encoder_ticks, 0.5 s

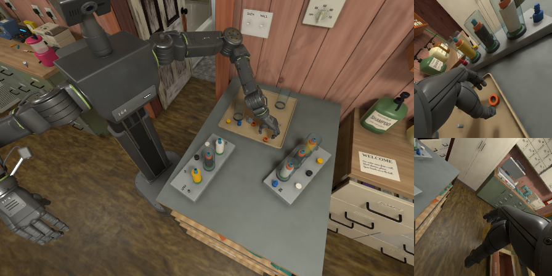R joints 109 113 -81 140 -92 80 -152, 324 -382 1174, 0 0 -100, 100 0 0, 81, tips 13 -10 103, 18 89 104, 3 90 105, -11 90 102, -24 88 86. L joints 72 69 -98 99 40 -48 72, 535 378 913, -1 0 -100, -96 -30 1, 47, tips 13 -9 104, 20 -68 105, 5 -69 106, -8 -34 56, -18 -33 50. Torso joints 799. Base. Camera 697 -198 1651, -41 41 -81, 75 67 -4
3285,3333,1126,3645,1006,2954,319,81,13,-10,103,18,89,104,3,90,105,-11,90,102,-24,88,86,2869,2828,929,3178,2508,1500,2871,47,13,-9,104,20,-68,105,5,-69,106,-8,-34,56,-18,-33,50,799,0,0,2048

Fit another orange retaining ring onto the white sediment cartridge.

3285,3334,1126,3645,1006,2954,319,81,13,-10,103,18,89,104,3,90,105,-11,90,102,-24,88,86,2841,2810,931,3159,2468,1497,2927,47,13,-9,105,20,-69,105,5,-69,105,-8,-34,56,-18,-33,49,799,0,0,2048
